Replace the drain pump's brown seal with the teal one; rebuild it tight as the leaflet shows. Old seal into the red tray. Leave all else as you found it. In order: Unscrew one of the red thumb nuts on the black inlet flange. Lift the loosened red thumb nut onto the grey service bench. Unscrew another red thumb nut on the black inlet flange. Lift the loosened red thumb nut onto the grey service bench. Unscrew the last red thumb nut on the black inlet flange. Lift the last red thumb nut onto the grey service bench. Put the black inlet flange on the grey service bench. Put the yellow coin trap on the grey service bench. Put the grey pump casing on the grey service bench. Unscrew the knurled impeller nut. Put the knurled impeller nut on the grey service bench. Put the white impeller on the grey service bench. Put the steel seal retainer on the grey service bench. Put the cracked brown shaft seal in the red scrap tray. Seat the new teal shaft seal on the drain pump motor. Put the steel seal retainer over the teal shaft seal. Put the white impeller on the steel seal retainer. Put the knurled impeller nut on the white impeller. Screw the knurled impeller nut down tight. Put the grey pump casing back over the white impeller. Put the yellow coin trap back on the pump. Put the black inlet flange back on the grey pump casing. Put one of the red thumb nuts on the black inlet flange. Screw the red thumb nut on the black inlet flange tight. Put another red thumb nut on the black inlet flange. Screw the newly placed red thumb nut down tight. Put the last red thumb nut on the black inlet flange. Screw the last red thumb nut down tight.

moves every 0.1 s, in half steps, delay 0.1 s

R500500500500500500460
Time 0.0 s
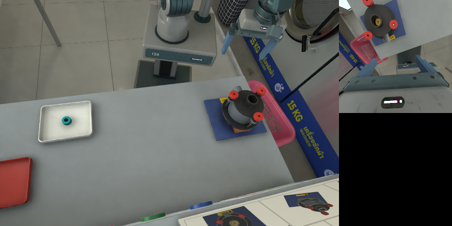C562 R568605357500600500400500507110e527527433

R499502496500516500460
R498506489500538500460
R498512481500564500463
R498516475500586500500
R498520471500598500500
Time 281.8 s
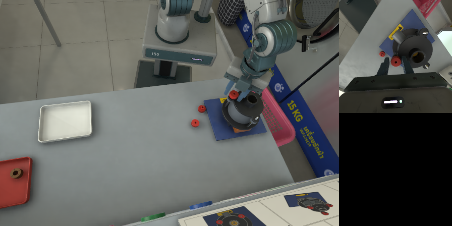C562 R566627334501600500592499460035e534533408

R500500500500396500500
R500500500498426500500
R500500500498454500500
R500500502500466500500e474502488
R500500500500468500500e449508474
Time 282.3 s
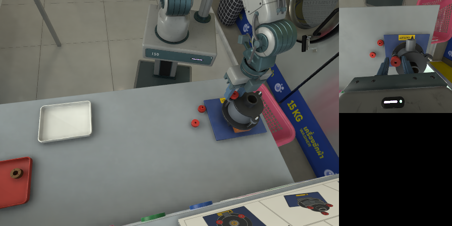C562 R566627334501600500595499530035e531534407

R497500497500474500500e445510473
R500498500500482500500e459508480
hold
hold
R500500500
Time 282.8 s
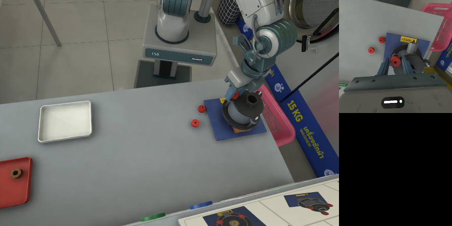C562 R566627334501600500589499546035e521535402

R500500500500500500465
hold
hold
hold
R500500500500520500500
R500500500500564500500
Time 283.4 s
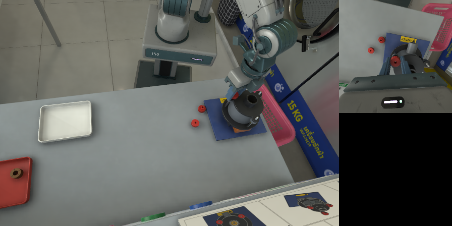C562 R566627334501600500590499544027e521535402

R500500500500600500500
R498500500502612500500
R498500500502614498500
R498500500502614500500
R498500500502614500500
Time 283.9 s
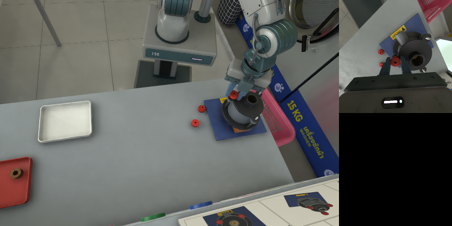C562 R566627334501600500590499456027e525534404

R498500500502614500500
R498500502502614500500
R498500502502614500500
R498500502502614500500
R496500501502614500500
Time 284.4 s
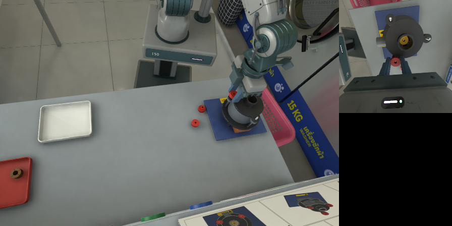C562 R567627333501600500507499400027e529534406

R496500501504614499500
R495500503504614499500
R497498503504614499500
R497498503504614501500
R497498503504614499500
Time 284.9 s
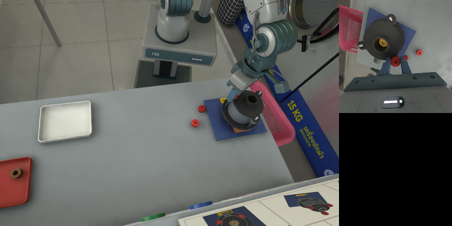C562 R566627333501600499412501452027e533533408

R497498503504614499500
R497498503502616498500
R497498503502616498500
R497498503502614498500
R499498504502614498500
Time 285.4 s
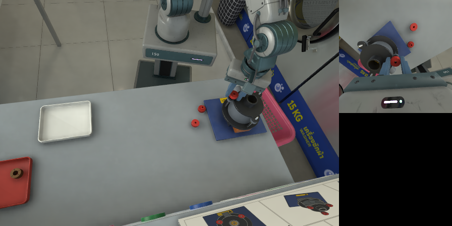C562 R566627333501600500415501553027e536533409

R499498504502614498500
R499498504502614498500
R499498504502614498500
R500498502502614498500
R500498502502614500500
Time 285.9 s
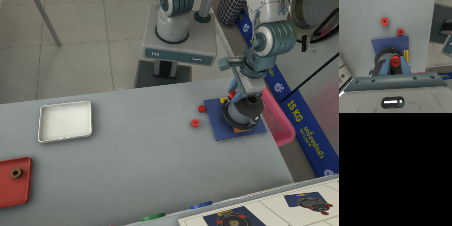C562 R566627333501600500503500600027e539533410

R500498502502614500500
R500498502504614499500
R500498502504614499500
R500498502502600498500
R500498502502568500500
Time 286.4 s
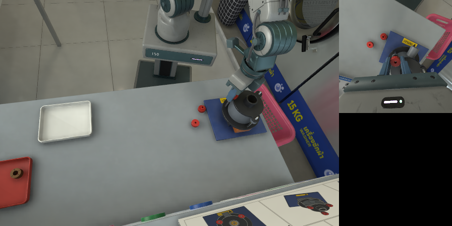C562 R566627334501600500586499551027e543534412

R498500502502544500500e529506507
R498502502502536498500e558512513
R498500502502534500500e572516518
R498500502502526500500e560516514
R498500502502518500500e543514510
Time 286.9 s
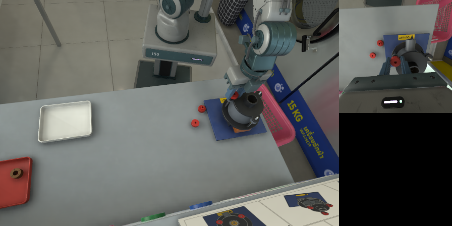C562 R566627334501600500597499523027e552535414

hold
hold
R498500500500502500513
hold
hold
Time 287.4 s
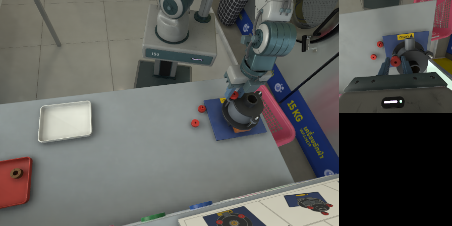C562 R566627334501600500598499518040e558537416

hold
hold
hold
R500474500e502498509
R500450500500496500500e499494514
R496450499500478500500e490492510
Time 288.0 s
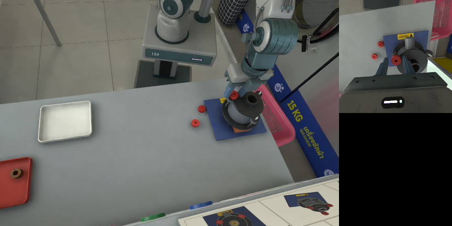C562 R566622333501600500598499518040e557537417

R489466495500456500500e481492502
R478480489500438500500
R469492485500426500500
R462504479498414500500
R458516478498404500500
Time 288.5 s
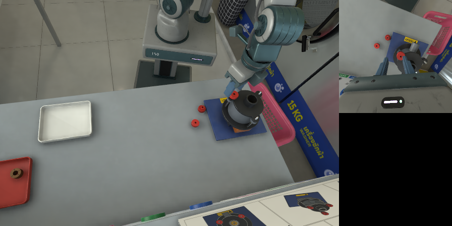C562 R561617331501600501578499563040e553535416

R455524480498400500500
R457530480500398500500
R462534479500398498500
R465538482498398498500
R469542485498398500500
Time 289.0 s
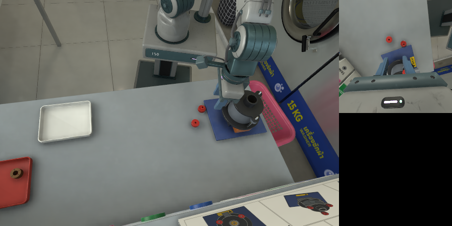C562 R550625325502600501497499600040e547536409

R470544487498398500500
R474546486498398500500
R476548486498398500500
R482550490498398500500
R485552493498400500500e488512471
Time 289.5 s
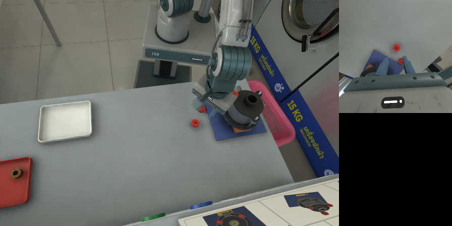C562 R543639322501600500413501549040e541539399

R489548495498406500500e490512473
R493544496498414500500
R496534499500434500500
R498524500500456500500
R500510500500478500500
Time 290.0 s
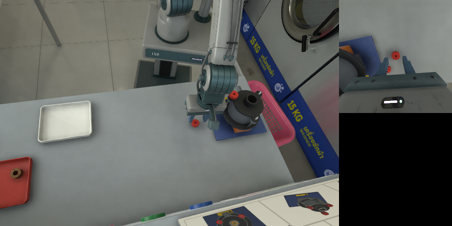C562 R541649321501600501401501486040e538541394

R500504500500492500500
hold
hold
hold
R498516500
R497532497
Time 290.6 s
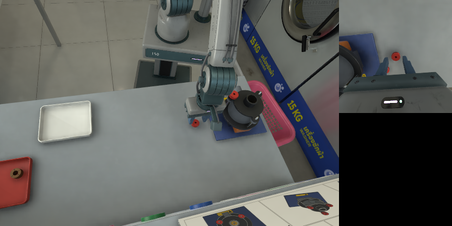C562 R541650321501600501402501480040e538541393

R497536497
R500528500
R502516502
R500506500
hold
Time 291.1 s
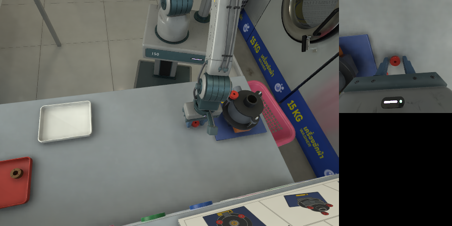C562 R541657320501600501402501480040e539544390

R500500500500500500460
hold
hold
hold
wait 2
R500488500
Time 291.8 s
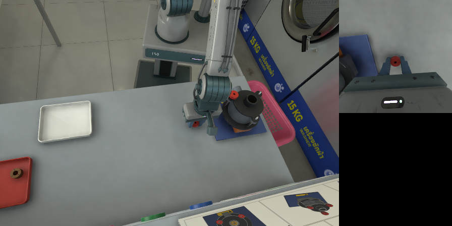C562 R540657320501600501402501480027e539544390

R500476500500494500500
R500462500498466500500
R502452498498434500500
R504438499500412500500
R509432498500400500500
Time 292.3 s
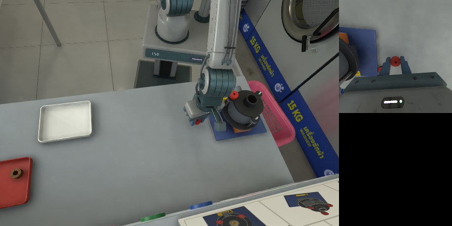C562 R541650320501600500410501457027e536541393

R513432497498396500500
R519434498498396500500
R525436498500396500500
R532438495500396500500
R538444494498394500500
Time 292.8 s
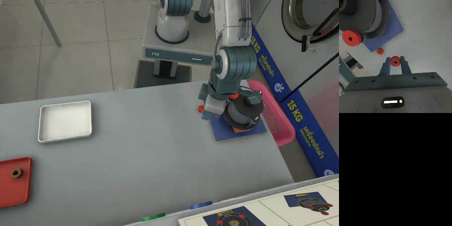C562 R545632320501600500481501402027e530537399

R546448494498394500500e503498503
R553454494498396500500e507502497
R559462491500396500500e507506489
R561472491500396500500e506510483
R564478490498394498500e507514479
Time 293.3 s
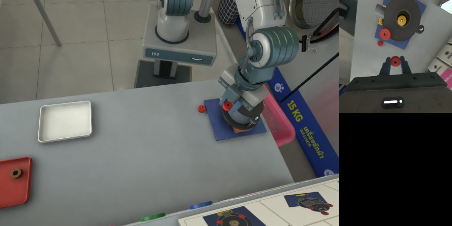C562 R558619318501600500570500429027e530537399

R566484490498394498500
R568490491498396500500
R565496492498402500500
R559500493500412500500
R545504494500432500500e501520469
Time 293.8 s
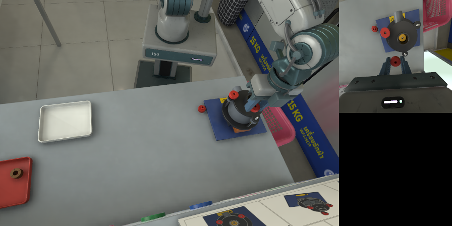C562 R577615316501600500597499524027e533543390

R532504495500452500500e477522464
R515500497498476498500e473516473
hold
hold
R500500502500500500500
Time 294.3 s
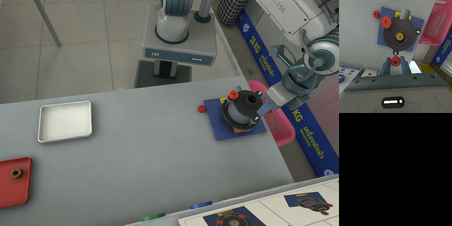C562 R582616315502600500586498551027e530546385

hold
hold
R500500500
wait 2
R502516500
R502532500
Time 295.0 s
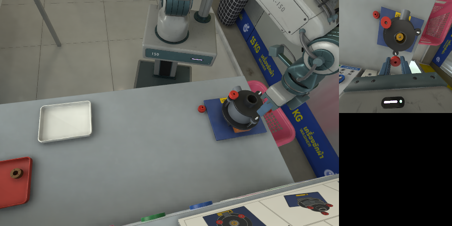C562 R582616315502600500586498551027e530546385

R502538500
R502534500
R502528500
R500520500
R500516500
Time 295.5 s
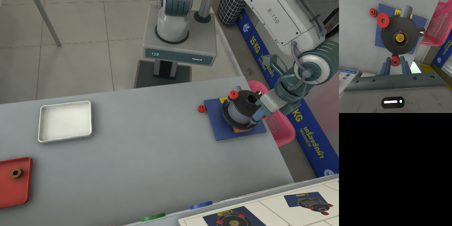C562 R583624315502600500586498551027e530547383

R500514500
R500510500
hold
hold
R500502500500546500500
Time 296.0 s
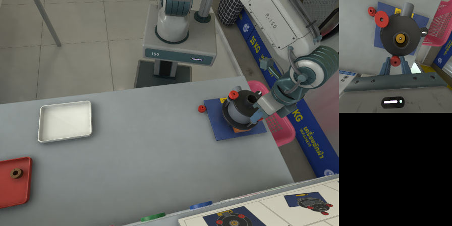C562 R583627315501600500586499551027e530548383

R500502500500592500500
R500502500502614500500
R500502500502614500500
R500502500502614500500
R498502500502614500500
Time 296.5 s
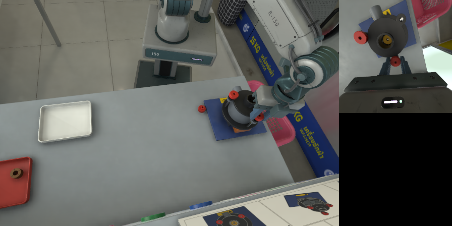C562 R583627315501600500598499480027e534546385

R498502500502616500500
R498502502502616498500
R498502502502614498500
R498502502502614500500
R498502502502614500500
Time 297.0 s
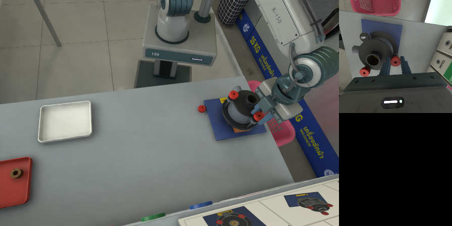C562 R583627315502600500521499402027e541545389

R498502502502614500500
R498502502504614499500
R498502502504614499500
R498502502504614501500
R498502502504614501500
